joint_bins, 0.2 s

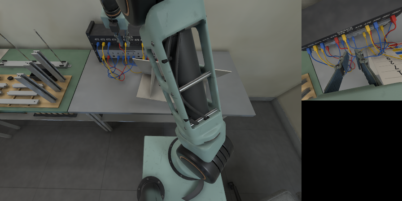R joints -47 29 -20 85 0 52 36, 563 290 992, 31 -2 -95, -8 -100 -1, 23. Torso joints 288. Base. Camera -15 136 1406, 49 1 -87, 3 -100 0

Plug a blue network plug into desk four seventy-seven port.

142 117 126 140 134 128 120 42 128 128 128 128
